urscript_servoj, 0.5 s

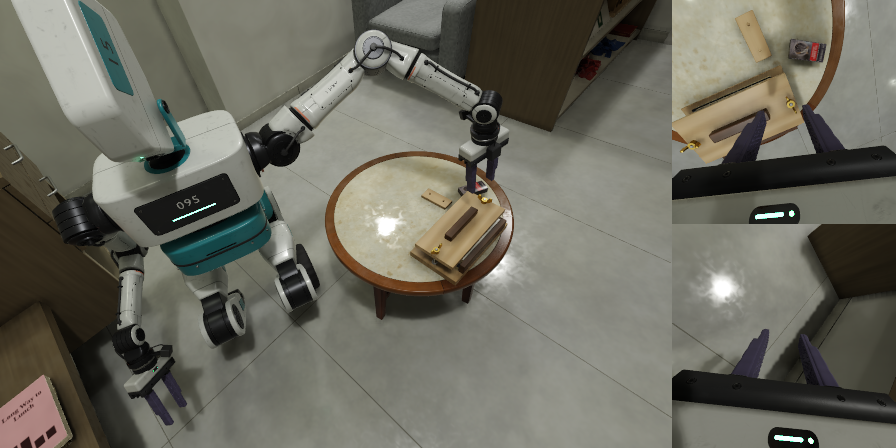R joints -35 6 12 119 18 -51 110, 333 -323 322, 57 0 -82, 71 -49 50, 50. L joints 11 118 -54 74 128 -58 -34, 238 749 590, 3 12 -99, -11 99 11, 61. Torso joints 14. Base. Camera 785 149 1364, -62 16 -77, 41 90 -14
servoj([-0.6077, 0.1116, 0.2133, 2.0822, 0.3075, -0.8951, 1.9201]) # right
rq_move(156) # right
servoj([0.1942, 2.0538, -0.9455, 1.2949, 2.2299, -1.0075, -0.5989]) # left
rq_move(133) # left
set_torso([0.014])
set_base([0.000, 0.000, 0.0000])

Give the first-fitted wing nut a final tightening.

servoj([-0.6077, 0.1113, 0.2133, 2.0831, 0.3068, -0.8958, 1.9202]) # right
servoj([0.1988, 2.4649, -1.1189, 1.9319, 2.0532, -0.5078, -0.2251]) # left
rq_move(116) # left
